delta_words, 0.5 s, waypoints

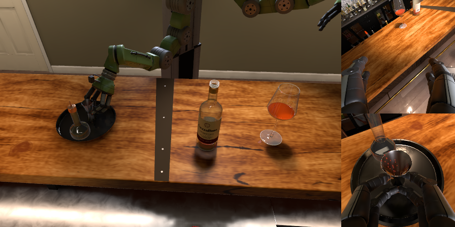R -328 717 789, -42 71 -57, -80 0 60, 13, tips 19 -16 146, 18 14 146, -18 5 143, -18 -6 143. L 750 506 1111, -39 60 -70, -72 28 64, 126, tips 18 74 147, 18 -74 147, -18 -74 147, -18 74 147. Camera 1851, -1 68 73, 100 1 0

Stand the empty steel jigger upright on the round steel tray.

R right 2 close 13t500517492i500476489m500486492r500515493 L right 0 tipaway 0
